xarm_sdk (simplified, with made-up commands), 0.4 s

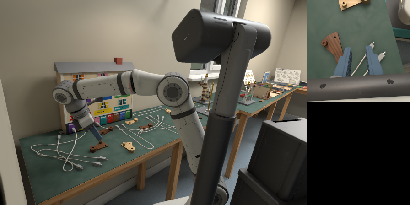R 322 396 868, 12 -45 -89, -97 -23 -1, 24. Base. Camera -331 391 1246, 89 -32 -32, -31 -95 9
arm.set_servo_cartesian([321.9, 396.2, 868.4, -179.4, -27.7, -76.8])
arm.set_gripper_position(183)
base.move(0.0, 0.0, 0.0)

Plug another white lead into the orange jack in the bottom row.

arm.set_servo_cartesian([301.0, 387.9, 838.9, -179.4, -26.1, -93.6])
base.move(0.1, 0.0, 0.0)
